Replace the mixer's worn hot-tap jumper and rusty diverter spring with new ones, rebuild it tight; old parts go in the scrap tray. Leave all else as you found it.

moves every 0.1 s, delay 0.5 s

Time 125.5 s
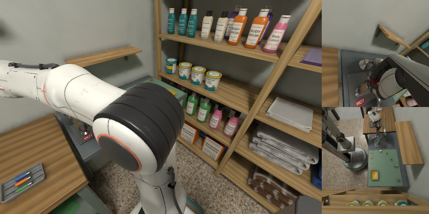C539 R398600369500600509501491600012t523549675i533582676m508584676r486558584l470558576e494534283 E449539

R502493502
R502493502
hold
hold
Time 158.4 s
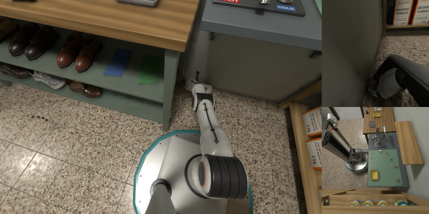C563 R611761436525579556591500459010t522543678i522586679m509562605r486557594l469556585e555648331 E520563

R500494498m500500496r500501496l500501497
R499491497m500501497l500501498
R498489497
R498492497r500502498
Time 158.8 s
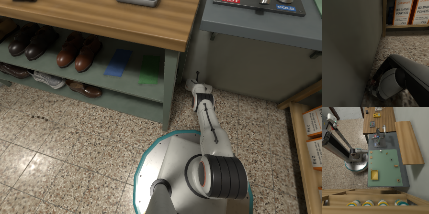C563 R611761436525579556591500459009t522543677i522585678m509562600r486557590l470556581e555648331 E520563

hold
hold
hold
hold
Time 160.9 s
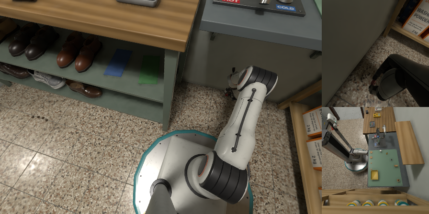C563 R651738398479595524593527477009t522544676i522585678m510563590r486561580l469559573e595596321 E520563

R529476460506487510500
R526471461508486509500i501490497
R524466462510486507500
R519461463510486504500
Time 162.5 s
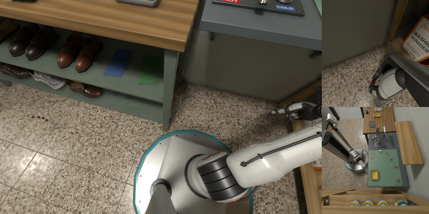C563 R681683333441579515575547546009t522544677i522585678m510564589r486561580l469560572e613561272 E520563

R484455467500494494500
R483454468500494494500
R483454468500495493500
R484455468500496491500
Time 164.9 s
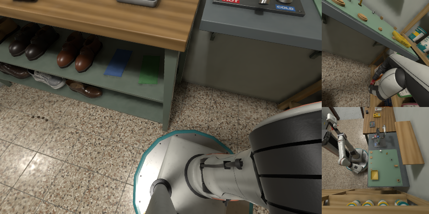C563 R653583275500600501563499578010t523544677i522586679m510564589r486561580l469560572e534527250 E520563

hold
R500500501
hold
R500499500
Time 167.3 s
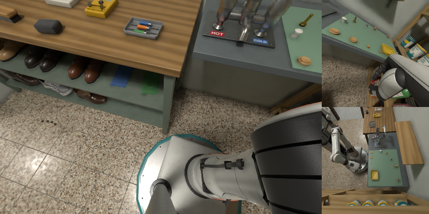C563 R653581275500600501563499578009t523544676i522586678m509562594r486559584l470558576e534526250 E520563

R500478501e500479500
R500479500e500479500
R499480500e500479500
R499479500t499503499i501494498e500479500
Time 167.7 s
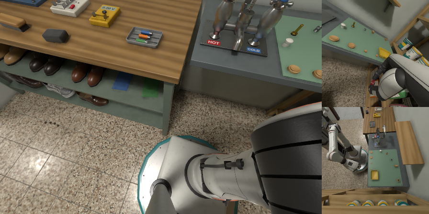C563 R653581275500600501563499578009t523544676i522586678m509562594r486559584l470558576e534526250 E520563

R500478500e500479500
R500479500e501479500
R500480500e500479500
R500478500t501505499i500496499e500479500
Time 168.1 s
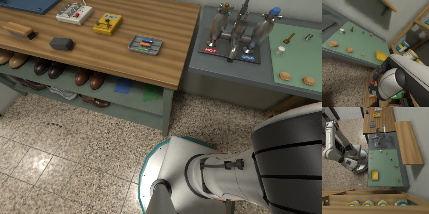C563 R653581275500600501563499578009t523544676i522586678m509562594r486559584l470558576e534526250 E520563

R500479500e500480500
R500480500e500480500
R499480500e500480500
R499480500e500479500
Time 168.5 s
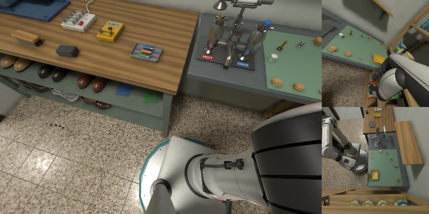C563 R653581275500600501563499578010t521542676i522584678m509562594r486559584l470558576e534526250 E520563

R500479500e500479500
R500478500e501479500
R500479501e500480500
R500481501e500480500
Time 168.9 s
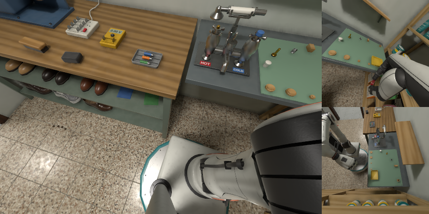C563 R653581275500600501563499578009t521543676i522585678m509562594r486559584l470558576e534526250 E520563

R500485500e500480500
R499489500e500483500
R499493500e500490500
hold
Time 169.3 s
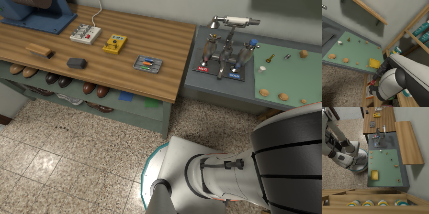C563 R653581275500600501563499578009t521543676i522585678m509562594r486559584l470558576e534526250 E520563

hold
R500502507501499501500
R501506515502497503500
R502513528503496507500
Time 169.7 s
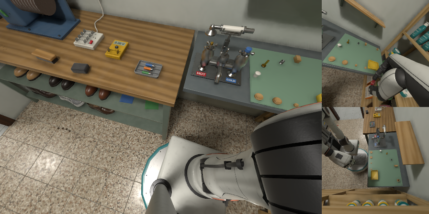C563 R653583275500600501563500578009t521543676i522585678m509562594r486559584l470558576e534527250 E520563

R502519539505494509500
R503523546506493511500t502505499
R502524547506493511500t503506499i501494498r500500499
R502526549507494511500t502507499i501493498m500501498r500500498l500501499
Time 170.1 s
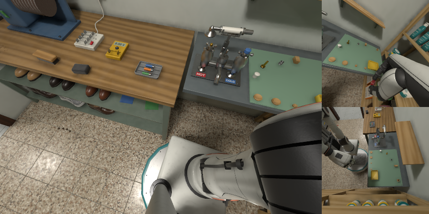C563 R653584277499600502562499579009t521543676i522585678m509562594r486559584l470558576e536527249 E520563

R502526548507494511500t501508499i501492498m500501497r500501497l500501498
R503526547507493511500t501509498i501491498m500501497r499501497l500501497
R502528548508493511500t501510497i501490497m500501497r499501497
R502529548508494511500
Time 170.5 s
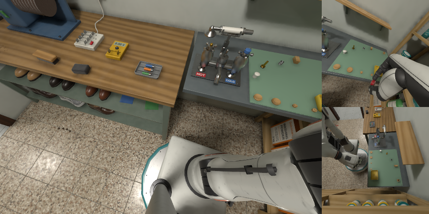C563 R653593295484598507554503584009t522543676i522585678m509562594r486559584l470558576e550526249 E520563

R502530547507495511500t501509498
R502531544507495510500m500500499r500501499
R501533539506495509500
R500530526505497506500
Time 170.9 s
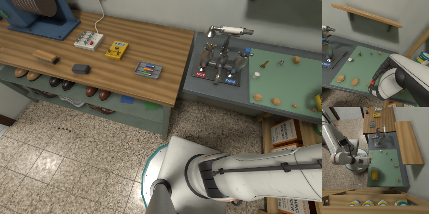C563 R654604316466593513544504590009t523544677i522584678m509563591r486560581l469559574e569529254 E520563

R500524513
R500515504502501500500
R500508501
R500504499t501508498i501493498l500501499
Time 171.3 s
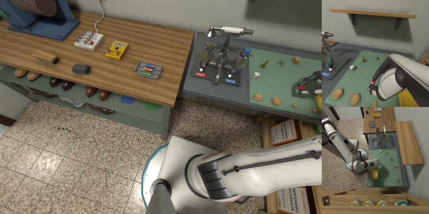C563 R654617336450585517535502594009t522544677i522584678m509564589r485561580l469559573e587537262 E520563

R499501499t501505499i501496499
Rt501504499m500499502r500499502l501499502
Ri500496499m500499504r500499503
Rr500499503l501498503
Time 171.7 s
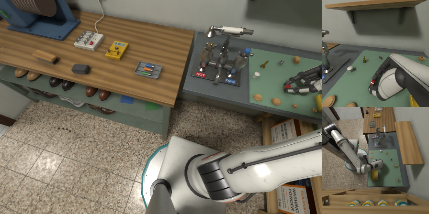C563 R654627342446582518533501595009t522544677i522584678m509564589r486561580l469559573e592540265 E520563

Rm500500503r500499502l501499502
R499498499
hold
hold
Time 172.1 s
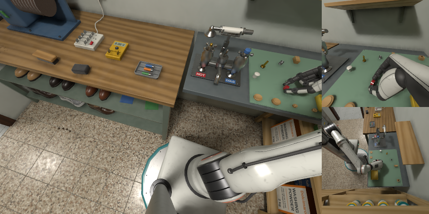C563 R654628342446582519533500594009t522543677i523585678m509563590r486560581l469559573e591540265 E520563

hold
hold
R499500499
R499502499
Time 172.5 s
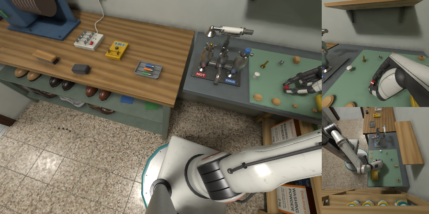C563 R654627342446582519533500594009t523543677i522585678m510563594r486559584l469557576e591540265 E520563

R499502500
R499499500t500505499i501494498
hold
Rt500506499m500500499r500501499l501501499
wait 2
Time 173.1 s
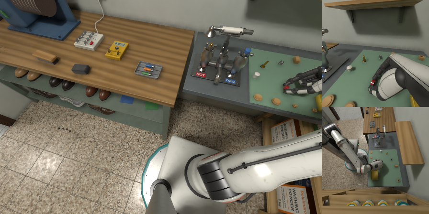C563 R654628342446582519533500594009t523543677i522585678m510563594r486559584l469557576e592540265 E520563

hold
Rt501505499i501496499m500500499r500500499
Rt500502500i500498500
R499500499t500499500i500501500m500500501r500500501
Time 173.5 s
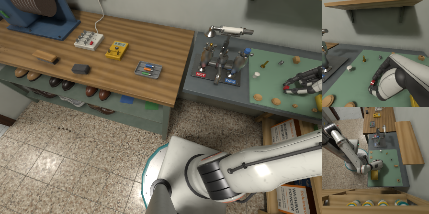C563 R654628342446582519533500594009t522543677i522584678m510563593r486560583l470558575e591540265 E520563

Rm500500501r500500501
Rt500498500i500502500
Rt500497500i500502500
Rt500494500i499506500m500500501r500500501l500499501
Rt499490500i499512500m500500503r500499503l500498505
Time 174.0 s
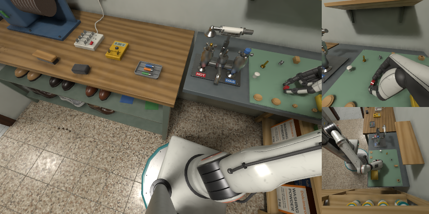C563 R654628342446582519533500594010t522543677i522585678m510563593r486560583l470558575e591540265 E520563

Rt498490500i498513500m499500503l500498505
Rt498493500i498511500m499500503r500499503l500499505
Ri499507499m499500503r500500503l501499505
R499500500t499501500i499503500m500499509r500498507l501499505
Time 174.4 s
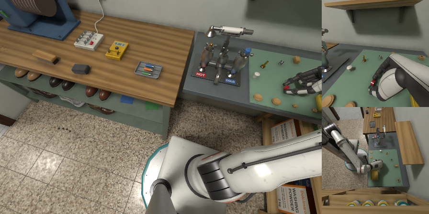C563 R654628341446582519533500594014t523540677i522588678m510563594r486560583l470558575e591540265 E520563

Rt500506500i501497500m500499507l501500502
R499499500t500511499i501491500m500499501r500499501l500501498
R499498500t501513498i502488498m500500495r500500496l501501496
Rt500509498i501491498l501501496
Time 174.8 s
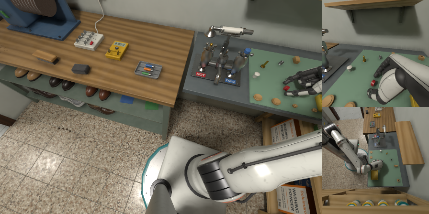C563 R654628341446582519533500594030t521531677i521601678m509563598r486559588l469556582e591540265 E520563

Rt499495501i499503501m500500503r500500503l500500502
Rm500499505r500500503l500500503
Rr499500503l500499503
Rm500501503r499500502l500499502
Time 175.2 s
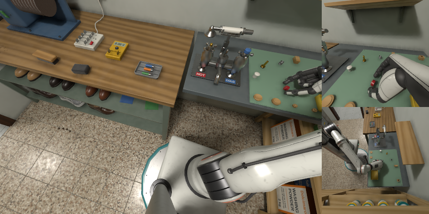C563 R654627342446582519533500594016t522541676i522594677m509562601r486557591l470556582e591540264 E520563

hold
hold
hold
hold
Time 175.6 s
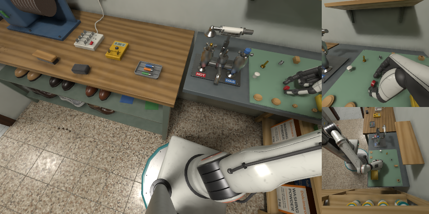C563 R654627342446582519533500594021t521537677i522597678m509561604r486557593l470556583e591540264 E520563

hold
R498497500499500496500
R497495500497500491500
R496494501494501487500
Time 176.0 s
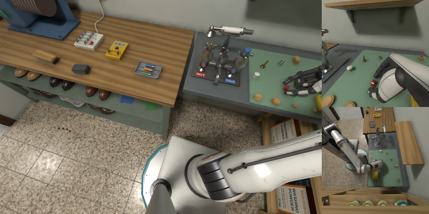C563 R654627342446582519533500594022t521536677i522597678m509562606r486557594l469555585e591540264 E520563

R495494501493501484500
R494494501493501483500
R494495501493501483500
R495497501493502483500
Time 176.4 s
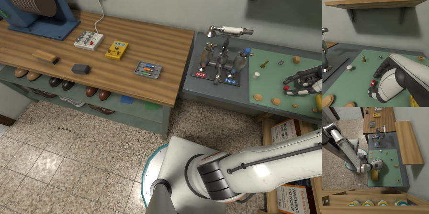C563 R654627342451586517533500594022t521536677i522597678m509562606r486557594l469555585e588538264 E520563

R495497501493502483500
R495497501493501482500
R495497501493501482500
R495498501493501483500
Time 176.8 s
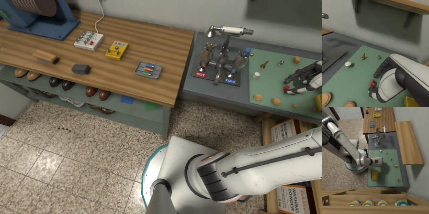C563 R653626342473596508535503593022t521536677i522597678m509562606r486557594l469555585e575532262 E520563

R495498501493501483500
R495499502493501483500
R494499502494501484500
R495500501494500485500
